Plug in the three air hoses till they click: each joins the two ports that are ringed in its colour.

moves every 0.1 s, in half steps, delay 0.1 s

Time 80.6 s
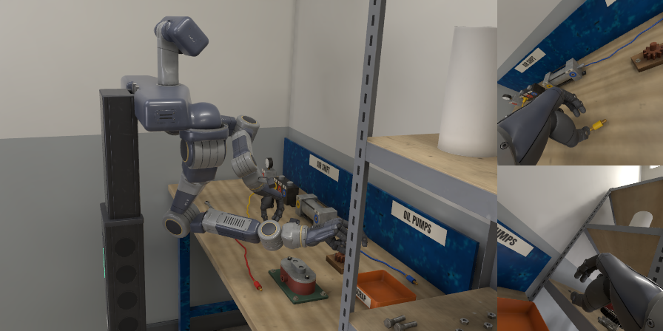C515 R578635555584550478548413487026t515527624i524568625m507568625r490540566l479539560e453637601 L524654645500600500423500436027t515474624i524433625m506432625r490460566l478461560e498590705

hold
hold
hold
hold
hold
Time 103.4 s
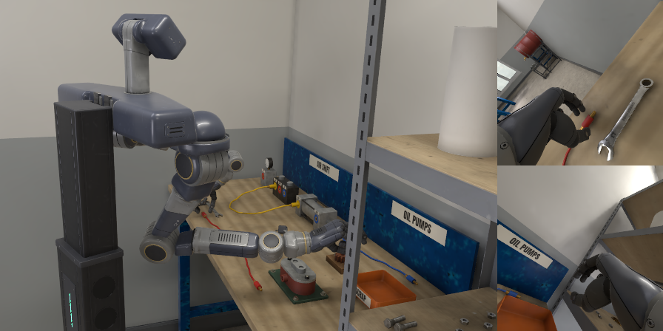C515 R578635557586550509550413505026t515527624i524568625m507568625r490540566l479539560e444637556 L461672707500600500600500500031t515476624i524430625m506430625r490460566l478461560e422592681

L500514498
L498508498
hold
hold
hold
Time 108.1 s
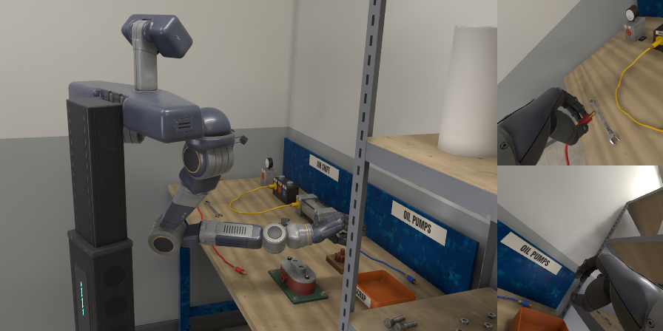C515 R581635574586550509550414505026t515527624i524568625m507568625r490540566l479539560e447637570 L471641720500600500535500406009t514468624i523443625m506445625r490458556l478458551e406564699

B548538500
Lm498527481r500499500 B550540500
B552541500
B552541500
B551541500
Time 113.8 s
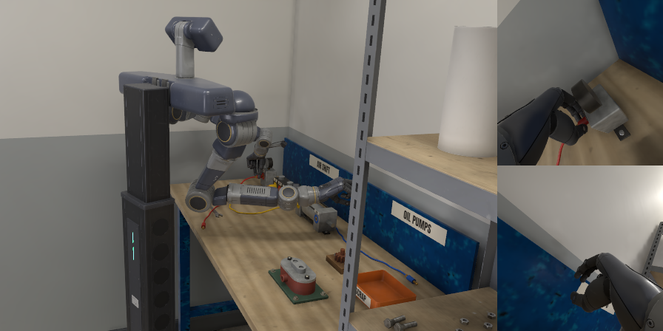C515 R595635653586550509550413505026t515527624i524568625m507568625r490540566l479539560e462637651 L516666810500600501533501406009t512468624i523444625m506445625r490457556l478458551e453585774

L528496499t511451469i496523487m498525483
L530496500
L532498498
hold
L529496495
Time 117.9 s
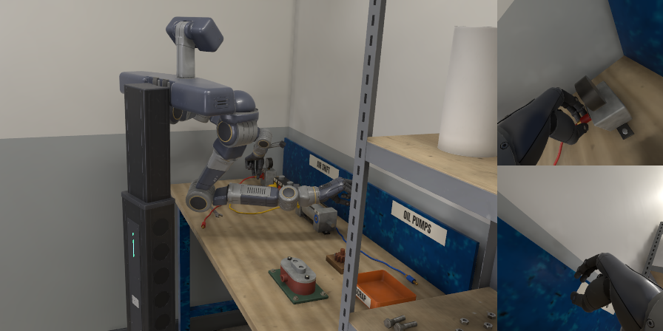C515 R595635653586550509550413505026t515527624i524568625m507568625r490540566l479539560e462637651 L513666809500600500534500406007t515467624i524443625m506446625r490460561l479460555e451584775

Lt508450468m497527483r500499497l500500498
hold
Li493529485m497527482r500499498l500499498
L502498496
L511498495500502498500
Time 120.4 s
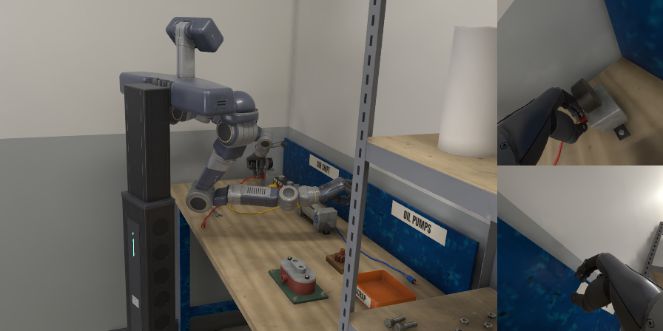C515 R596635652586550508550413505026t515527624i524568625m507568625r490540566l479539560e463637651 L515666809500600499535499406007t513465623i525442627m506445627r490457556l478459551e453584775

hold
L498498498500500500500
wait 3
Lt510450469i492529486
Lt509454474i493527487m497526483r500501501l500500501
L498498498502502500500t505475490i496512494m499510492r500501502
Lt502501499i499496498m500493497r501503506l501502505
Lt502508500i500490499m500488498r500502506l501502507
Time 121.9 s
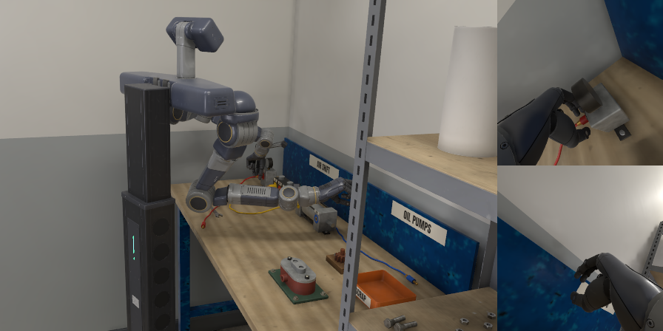C515 R596635652586550508550413505026t515527624i524568625m507568625r490540566l479539560e462637651 L515666809499600500534500406030t515476624i524431625m507431625r490460563l478461558e452584775

L498498498r500500502
hold
hold
L496482498
L491456495
L476430483500502498500
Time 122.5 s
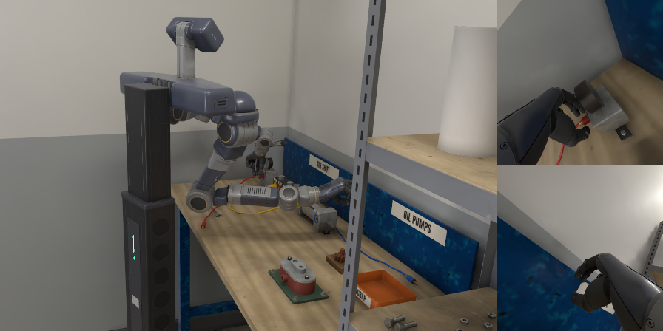C515 R596635652586550508550413505026t515527624i524568625m507568625r490540566l479539560e462637651 L514663809499600500534500406027t515474624i523432625m507432625r490460566l478461559e452583775

L456412467500506498500e443440523
L451422438500516500500e442440517
L459452403500530502500e446458512
L470476382498540502500e463472506
L476484376498544500500e478478501
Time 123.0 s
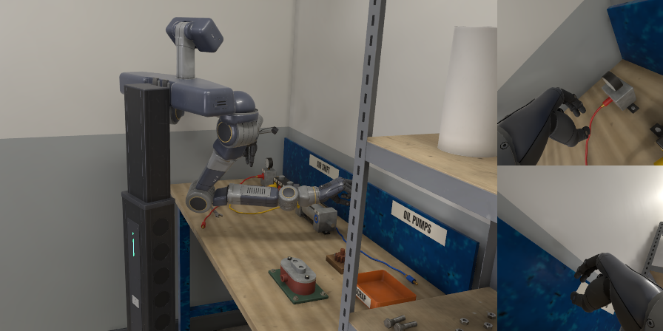C515 R595635652586550508550413505026t515527624i524568625m507568625r490540566l479539560e462637651 L504646792500600501518501402027t515474624i523432625m507432625r490460566l478461559e437570780

L479490375500544500500e492484499
L477492374500544502500e504488498
L477494372498546502500e512496497
L479498375498546500500e525504495
L476504376500544500500e541508493
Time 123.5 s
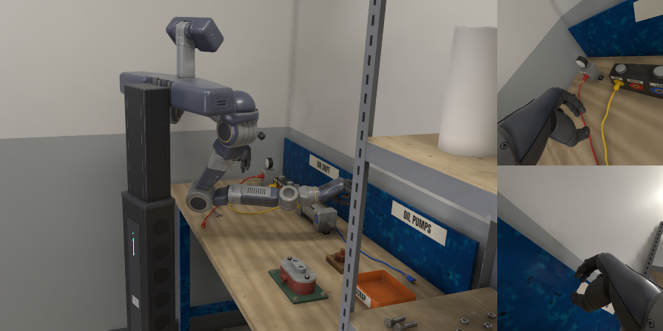C515 R596635652586550508550413505026t515527624i524568625m507568625r490540566l479539560e463637651 L498644755500600500471501404027t515474624i523432625m507432625r490460566l478461559e437566780

L477506374500544500500e558514489
L479510375498544502500e573520480
L478512377498544502500e584528472
L478516377500544500500e599536459
L478518377500544500500e606546440
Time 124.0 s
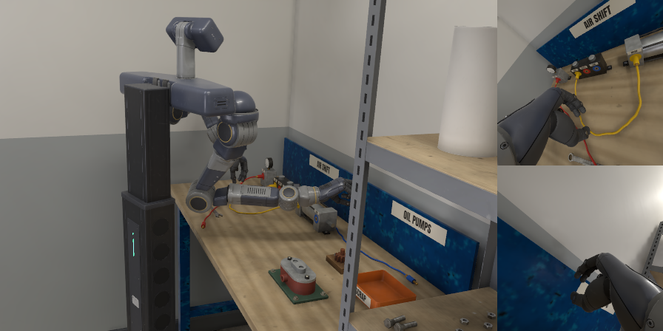C515 R596635652586550508550413505026t515527624i524568625m507568625r490540566l479539560e463637651 L492647721500600500434500425027t515474624i523432625m507432625r490460566l478461559e459573772

L476518376500544500500e605550428
L476520378498542500500e597552411
L479522389498540500500e581544411
L481518403500534500500e564538417
L485514424500526500500e544530431
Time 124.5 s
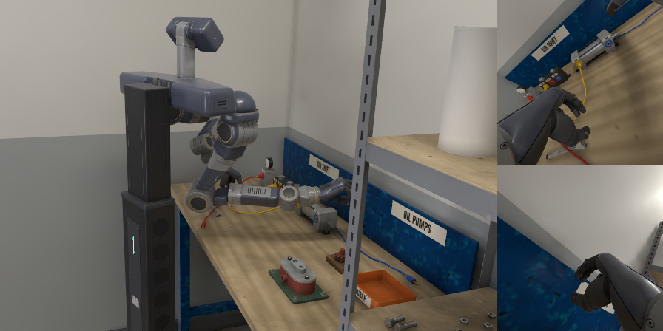C515 R596635652586550508550414505026t515527624i524568625m507568625r490540566l479539560e463637651 L486652692500600500412500453027t515474624i523432625m507432625r490460566l478461559e481584754

L488510444500520500500e528520449
L492506467500512500500e517508474
hold
hold
L498500500
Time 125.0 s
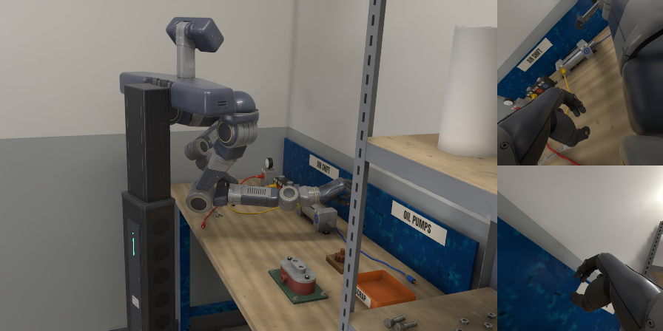C515 R596635652586550508550413505026t515527624i524568625m507568625r490540566l479539560e463637651 L485654682500600500407500464027t515474624i523432625m507432625r490460566l478461559e489589741

hold
B500501498
B497506489
B491515474
B486526457
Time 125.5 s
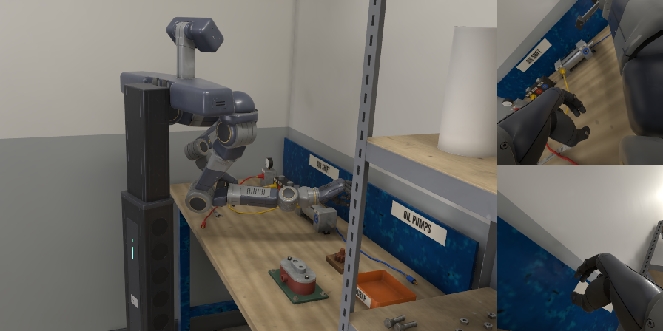C515 R595636649586550506550414504026t515527624i524568625m507568625r490540566l479539560e462637651 L484654681500600500406500466027t515474624i523432625m507432625r490460566l478461559e489589741

B483534445
B481538438
B480538436
B482536439
B485531448
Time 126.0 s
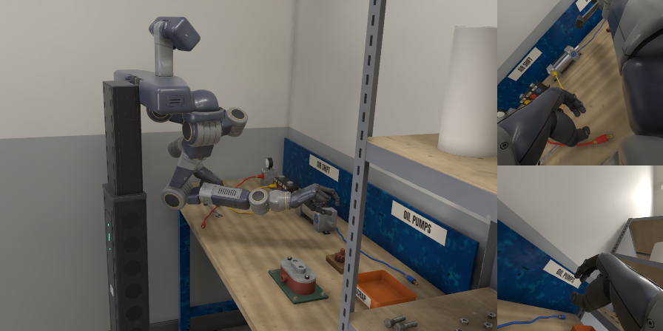C515 R569635626586550487549413493026t515527624i524568625m507568625r490540566l479539560e442637656 L468654681501600500401501488027t515474624i523432625m507432625r490460566l478461559e488589738

B489522462
B493512479
hold
hold
hold
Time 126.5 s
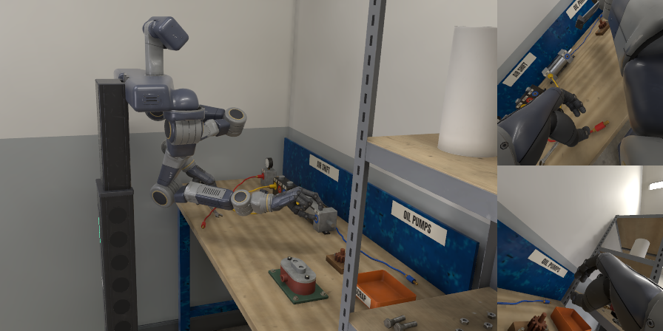C515 R558635617584550479549413488026t515527624i524568625m507568625r490540566l479539560e432637660 L463654682500600500400500497027t515474624i523432625m507432625r490460566l478461559e487589737

hold
hold
hold
hold
hold
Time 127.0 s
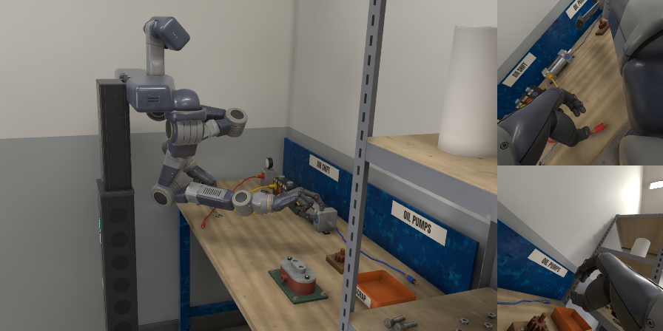C515 R558635617584550479549413488026t515527624i524568625m507568625r490540566l479539560e432637661 L463654682500600500400500497027t515474624i523432625m507432625r490460566l478461559e487589737

hold
L498520500t500501500i500499500
L496542502500502500500
L494554503e496518498
L494556503e496520496
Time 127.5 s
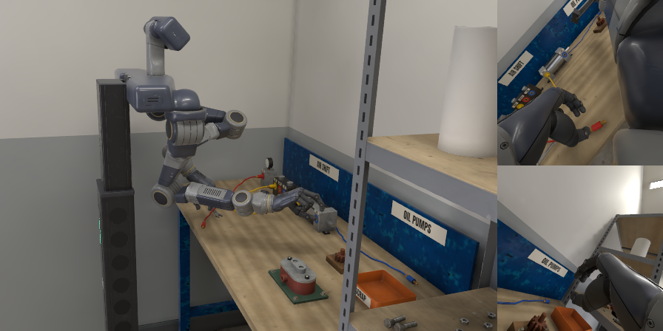C515 R558635617584550479549414488026t515527624i524568625m507568625r490540566l479539560e432637661 L463660682500600500400500498028t515475624i523432625m507432625r490460566l478461559e486591736

L496552502e496520496
L498546500e495520495
L498538500e496516498
L496532500e498512498
L498524500
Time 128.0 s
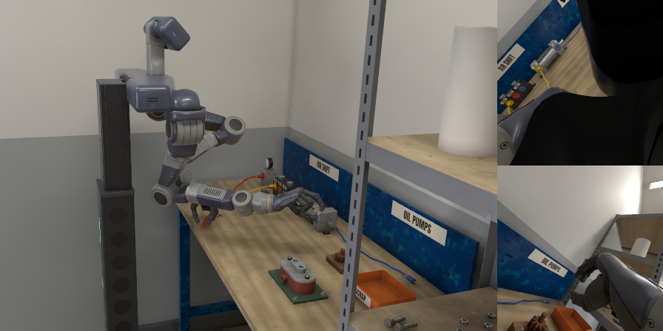C515 R558635617584550479549413488026t515527624i524568625m507568625r490540566l479539560e432637660 L462673683500600500400500498028t515475624i523432625m507432625r490460566l478461559e485597735

L498516500
L498508500
hold
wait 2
R502494500498500500500
R508488503492498499500
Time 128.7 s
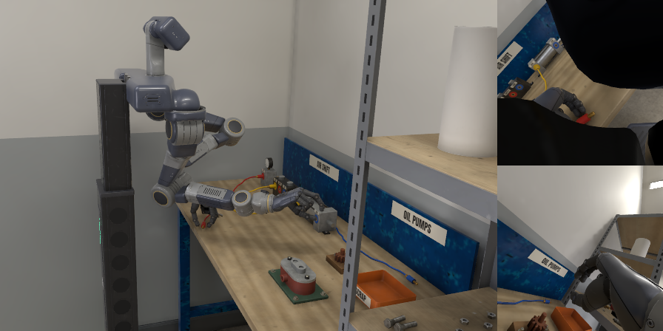C515 R558635617584550479549413488026t515527624i524568625m507568625r490540566l479539560e432637661 L462676682500600500400500498028t515475624i523432625m507432625r490460566l478461559e485598734

R515482506486496498500
R521476509480496500500e517514478 Li501501500
R525468509474496499500
R529462511470496498500 Lt501500500
R532458516464496498500e525522455
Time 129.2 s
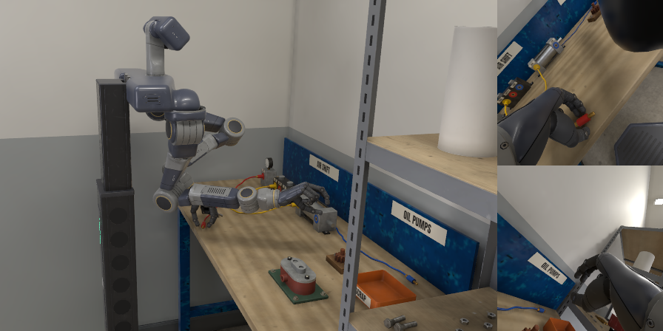C515 R564629619585545473548413506026t515527624i524568625m507568625r490540566l479539560e436642652 L462676682500600500400500498028t515475624i524432625m507432625r490460566l478461559e485598734

R532452520456496495500e531520457
R530448522450498494500e531522443
R527446527445498491500e531520429
R523444529441498489500e529516421 Lt501500501i499500500
R514442522445500487500e531512411
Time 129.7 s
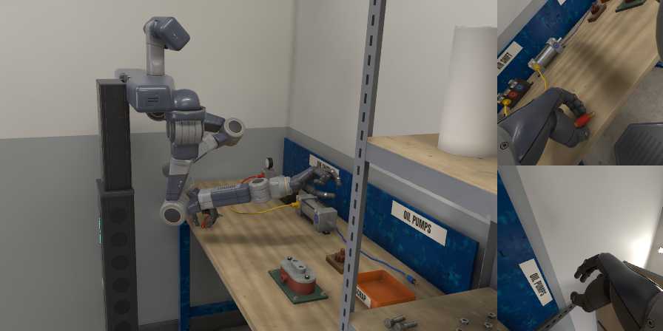C515 R572616624587527460544420541026t515527624i524568625m507568625r490540566l479539560e443647640 L462676682500600500400500498028t515475624i524432625m507432625r490460566l478461559e485598734

R504434502458502481500e527506405 Li499499500
R494424483475502477500e524498400
R483410470487502472500e524488384 Lt502501500
R476414461499500474500e517480389
R473420459507496477500e512472395
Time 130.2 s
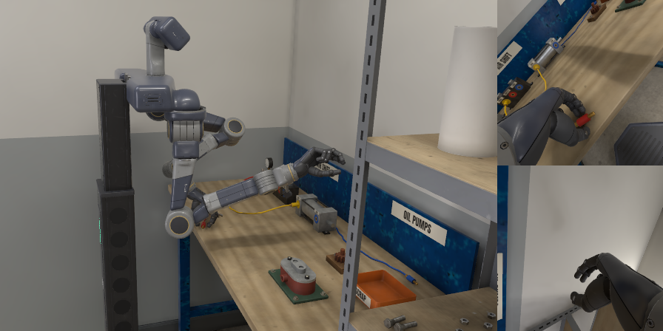C515 R573597623588497453532431565026t515527624i524568625m507568625r490540566l479539560e450647615 L462676682500600500400500498028t515474625i523431625m507432625r490460566l478461559e485598734

R468422464509494479500e508464398 Li501500500
R465430470508492481500e503458404
R465438476508490483500e499452409
R464444482508490485500e494448415
R465452486507488489500e491442422
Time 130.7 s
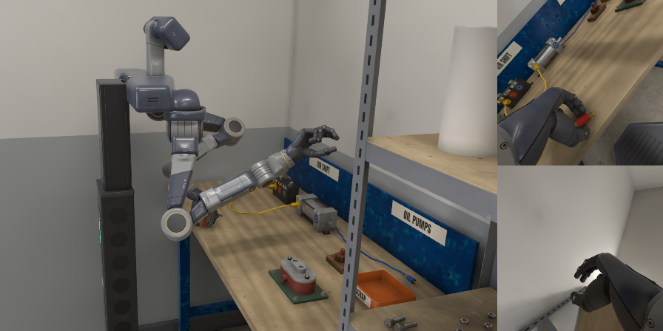C515 R564575613590483459513422561026t515527624i524568625m507568625r490540566l479539560e450634583 L462676682500600500400500498028t515475624i524432625m507432625r490460566l478461559e485598734

R467462490505488493500e488442432
R469468492505490493500e485440440 Li500501500
R471472493507490495500e486442448 Lt503501500
R472478495506490499500e485444456
R474484497504492498500e484448464
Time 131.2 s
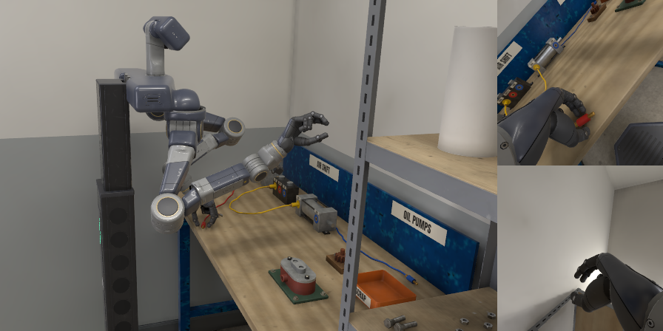C515 R556566610593480468501418557026t515527624i524568625m507568625r490540566l479539560e446617567 L462676682500600500400500498028t515475624i524432625m507432625r490460566l478461559e485598735

R478486495504494498500e485450470
R482490496504494500500e487456476 Li499500500
R484492498504496500500e490464481
R486494498502496500500e491472487
R490496499e493480491 L498504502500500500500t502500500
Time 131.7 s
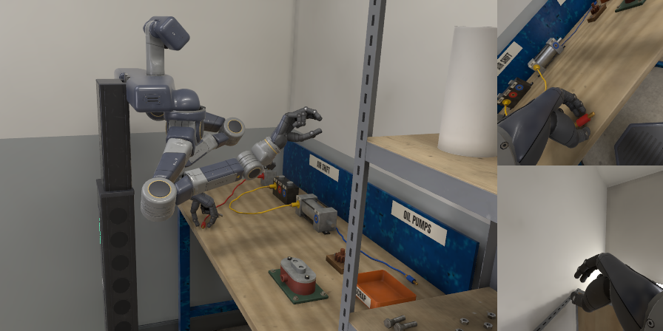C515 R552563609594481472498415553026t515527624i524568625m507568625r490540566l479539560e443607561 L462676682500600500400500498028t515475624i524432625m507432625r490460566l478461559e485598734

R494496501502498500500e497488494 Lt502500501
R496498502e500494498
Li500499500
hold
Lt501500500
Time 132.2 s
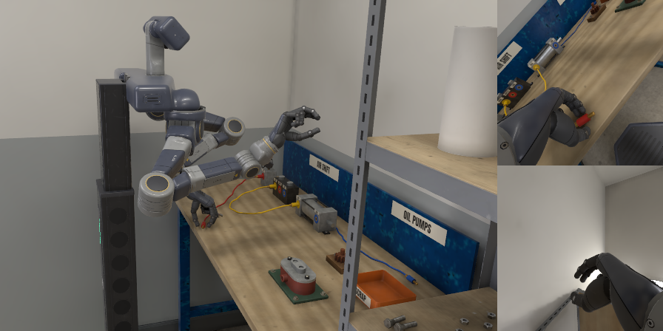C515 R551563609595481474498415552026t515527624i524568625m507568625r490540566l479539560e442604560 L462676682499600500400499499028t516475625i523431625m507432625r490460566l478461559e485598735

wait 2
R496498504 Li501500500
R495496505
hold
R496498502
hold
Lt500500501
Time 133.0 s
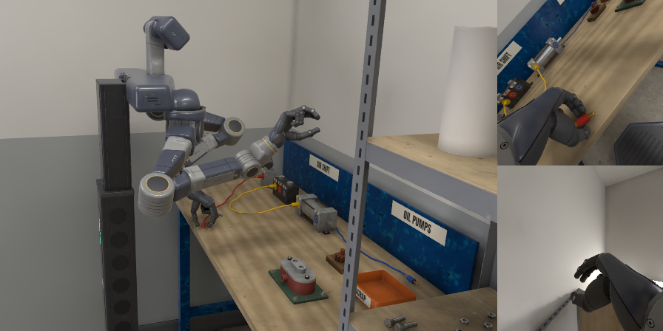C515 R551563609595481474498415552026t515527624i524568625m507568625r490540566l479539560e442605560 L462676682500600500400500498028t516475624i524432625m507432625r490460566l478461559e485598735

Lt500495500i500504500m500504500
L500504502t499495500
L502504502t500493499i500505500m500505500
Li500505500m500505500
Lt500493499i500505500m500505500
L502504502i499505500m500505500
